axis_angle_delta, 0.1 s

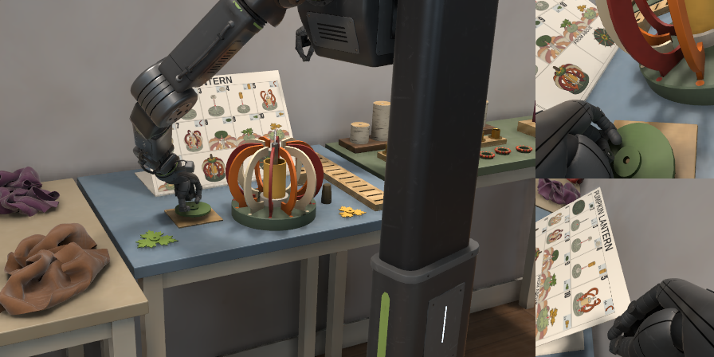R 574 -327 1111, 0 0 -100, 82 58 0, 0, tips 13 37 104, 20 44 105, 5 42 106, -8 35 51, -18 34 46. L 459 144 822, -15 -8 -98, -49 87 0, 24, tips 13 -14 91, 13 -65 92, 5 -37 62, -9 -34 55, -18 -33 50. Base. Camera -823 1020 1472, 71 -61 -35, -65 -76 1

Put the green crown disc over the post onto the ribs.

right position: 0.0 0.0 0.0; thumb: 0.0 0.5 -0.2; index: -0.1 -0.2 -0.1; middle: 0.0 -0.2 -0.2; ring: 0.0 0.0 0.0; little: 0.0 0.0 0.0
left position: -0.1 0.0 -0.3; gripper: 2.4; thumb: 0.0 0.0 0.0; index: 0.0 0.0 0.0; middle: 0.0 0.0 0.0; ring: 0.0 0.0 0.0; little: 0.0 0.0 0.0
